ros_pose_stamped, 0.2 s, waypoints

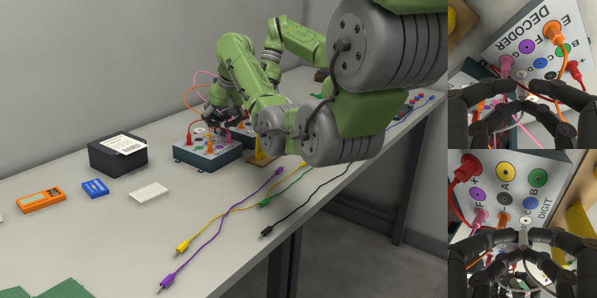R 622 -285 105, -2 48 -87, -98 -19 -8, 12, tips 18 -14 131, 18 14 130, -18 8 144, -18 -7 144. L 634 -136 104, 37 -21 -90, 61 79 7, 12, tips 18 14 131, 18 -14 130, -18 -7 144, -18 7 144. Base. Camera -97 711 560, 58 -69 -43, -76 -65 0
right_pose: {position: {x: 0.6222, y: -0.2848, z: 0.1055}, orientation: {x: -0.752, y: 0.610, z: 0.166, w: 0.187}}
right_gripper: {position: 0.0116}
right_thumb: {thumb_x: 0.0184, thumb_y: -0.0137, thumb_z: 0.1309}
right_index: {index_x: 0.0184, index_y: 0.0139, index_z: 0.1303}
right_middle: {middle_x: -0.0184, middle_y: 0.0075, middle_z: 0.1445}
right_ring: {ring_x: -0.0184, ring_y: -0.0067, ring_z: 0.1440}
left_pose: {position: {x: 0.6337, y: -0.1358, z: 0.1041}, orientation: {x: 0.324, y: 0.920, z: -0.039, w: 0.216}}
left_gripper: {position: 0.0118}
left_thumb: {thumb_x: 0.0184, thumb_y: 0.0139, thumb_z: 0.1307}
left_index: {index_x: 0.0184, index_y: -0.0140, index_z: 0.1303}
left_middle: {middle_x: -0.0184, middle_y: -0.0066, middle_z: 0.1437}
left_ring: {ring_x: -0.0184, ring_y: 0.0069, ring_z: 0.1437}
base: {forward: 0.0000, left: 0.0000, turn_left: 0.000}

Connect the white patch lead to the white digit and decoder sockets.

right_pose: {position: {x: 0.6222, y: -0.2844, z: 0.1038}, orientation: {x: -0.751, y: 0.612, z: 0.173, w: 0.180}}
right_thumb: {thumb_x: 0.0184, thumb_y: -0.0137, thumb_z: 0.1301}
right_index: {index_x: 0.0184, index_y: 0.0141, index_z: 0.1304}
right_middle: {middle_x: -0.0184, middle_y: -0.0014, middle_z: 0.1406}
right_ring: {ring_x: -0.0184, ring_y: 0.0011, ring_z: 0.1404}
left_pose: {position: {x: 0.6348, y: -0.1348, z: 0.1028}, orientation: {x: 0.338, y: 0.912, z: -0.050, w: 0.228}}
left_gripper: {position: 0.0120}
left_thumb: {thumb_x: 0.0184, thumb_y: 0.0144, thumb_z: 0.1301}
left_index: {index_x: 0.0184, index_y: -0.0141, index_z: 0.1303}
left_middle: {middle_x: -0.0184, middle_y: 0.0006, middle_z: 0.1405}
left_ring: {ring_x: -0.0184, ring_y: -0.0011, ring_z: 0.1401}
base: {forward: 0.0000, left: 0.0001, turn_left: 0.000}
